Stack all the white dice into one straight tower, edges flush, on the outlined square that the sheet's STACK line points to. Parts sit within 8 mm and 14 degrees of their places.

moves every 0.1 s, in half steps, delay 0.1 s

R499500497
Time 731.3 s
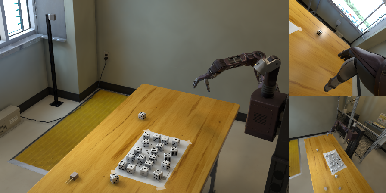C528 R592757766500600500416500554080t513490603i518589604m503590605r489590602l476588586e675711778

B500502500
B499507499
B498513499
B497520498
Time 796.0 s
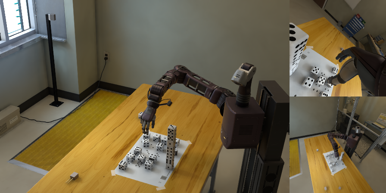C528 R506763648501600500449501414056t513505605i520574606m505574605r491534556l482533550e551719725

R447588514499510502500
R448588515501510503500
R448586515502508501500
R448586515500508500500
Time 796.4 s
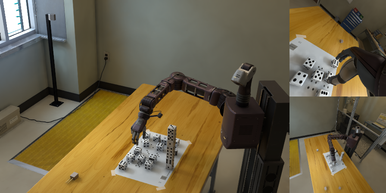C528 R494782652500600500443500418056t513505605i520574606m505574605r491534556l482533550e547729722

R455578511499508502500
R470564508501506503500e491534483
R485542503501504503500e493520487
R495518502e499508497
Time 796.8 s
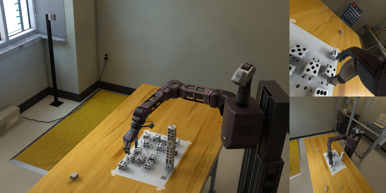C528 R485798655501600500439501421056t513505605i520574606m505574605r491534556l482533550e544737718

hold
hold
hold
R502520497t500503500i500496500m500495500
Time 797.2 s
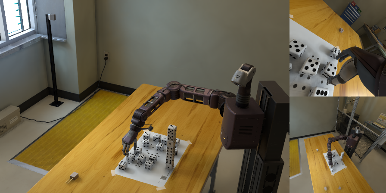C528 R485799655500600500438500421056t513505605i520574606m505574605r491534556l482533550e544737718

R503538495
R502536497500502500500t500503500i500496500m500495500
R501524498t500503500i500496500m500495500
R501510498500500500500t500503500i500496500m500495500
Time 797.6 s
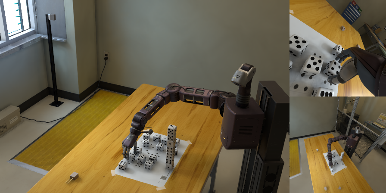C528 R485805655500600500438500422048t513508605i520569606m505569605r491534556l482533550e544741717

Rt500503500i500495500m500495500
R503500499t500504500i500495500m500495500
Ri500494500m500495500
Rt499504500i500494500m500495500
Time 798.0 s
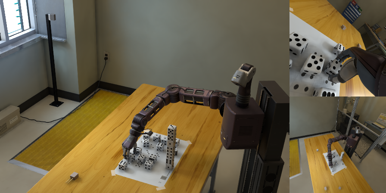C528 R485806655500600500438500421038t513512605i520563606m505562605r491534556l482533550e544741717

Rt499505500i500494500m500495500
Rt500501500i500498500m500499500
Rt501507499i500497499m500497499r500500499
R501494498t501513498i499494499m500495498r500500497l501500498
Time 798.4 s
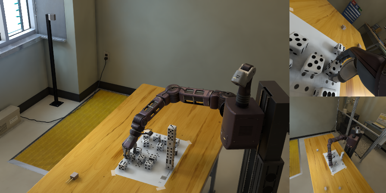C528 R485806655500600500438500421035t513512605i520560606m505560606r491534556l482533550e544741717

R501474498t501517497i499492498m500493497
R504450497
R508424498t501517496i499490497m500491497r500500498l501500498e502454513
R513406493500498500500i499490498r500500498
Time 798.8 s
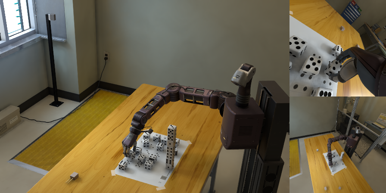C528 R485799655500600500438500422032t513514605i520559606m505559605r491534553l482533548e545736718

R529406489500494500500r500500498l500500498
R545410486500492500500
R553412484500492500500i499491498r500500498l500500498
R556414481500492500500e516452516
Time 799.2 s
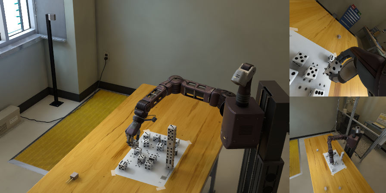C528 R492779653500600500441500419032t513513604i520558606m505558605r492534551l482533546e548725723

R556414481501490498500e516450512
R556414481501490498500t502518497r500501498l500501499e516454509
R555416480501490498500e517458507
R556414481501490498500e516458504
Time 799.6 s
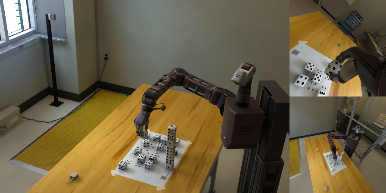C528 R503761649500600500447500415032t513513604i520558606m505558605r492534549l482533544e551715725

R556414481500490500500e517460503
R559416480498490499500r500501499l500501499e517462503
R565426479499490497500e516462500
R573434477501490498500
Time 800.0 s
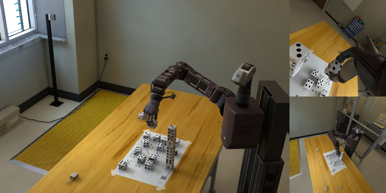C528 R516743645500600500453500412032t513513604i520558606m505558605r492535548l482534543e555706725

R584454474500490500500
R589478472500490500500
R570504477
R543520485501496498500
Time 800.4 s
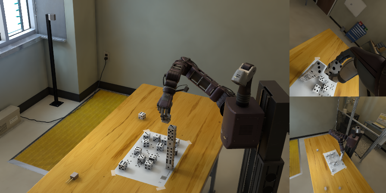C528 R533735640499600500460500409032t513513604i520558606m505558605r492535547l482535543e558701725

R520518493
hold
hold
hold
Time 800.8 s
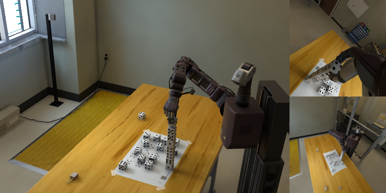C528 R537738639500600500461500408032t513513604i520558606m505558605r492535547l482535543e558702726

R500508496497498496500
R498516495496498495500
R499514497e501504503
R501508498
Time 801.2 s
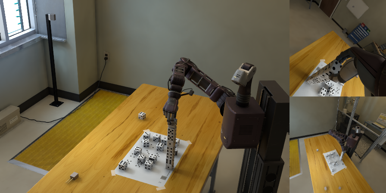C528 R537740639502600498461499408032t513513604i520558606m505558605r492535547l482535543e557703726

hold
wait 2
Rt501509499i500495499m500496499
Rt501500500i500499500m500499500
Rt500498500i500502500m500502500
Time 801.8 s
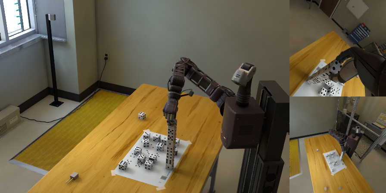C528 R537741639502600498461499408033t513513605i520559606m506559605r492535547l482535543e557703726

Rt500496500i500504500m500504500
Rt499491500i500514500m500513500r500500501l500500501
Rt499490500i500515500m500514500r500498503l500499503
Rt499496500i500510499m500510500r500499505
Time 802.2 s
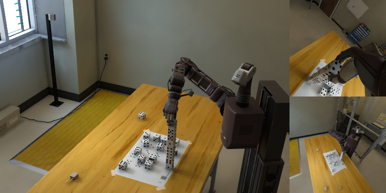C528 R537741639502600498461499408049t513506605i520568606m506567605r492535548l481535544e557703726

Rr500499503l501499504
Rt500502500r500500502l500500503
Rr500500502
R501486498
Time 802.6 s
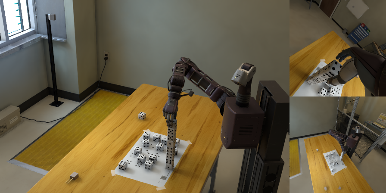C528 R537741639502600498461499408057t512504605i520574605m506574605r492534552l482534548e557703726

R501464498r500500502l500500501
R481454505r500500502l501499502
R446460515r500500502
R425492524502498501500
